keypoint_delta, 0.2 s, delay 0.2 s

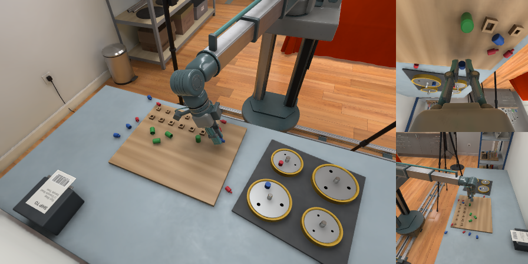R 25 576 477, 34 94 -8, 22 0 97, 14. Base. Camera 633, -5 75 66, 100 7 0

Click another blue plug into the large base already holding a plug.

R601479411389514533373514506 B500500500
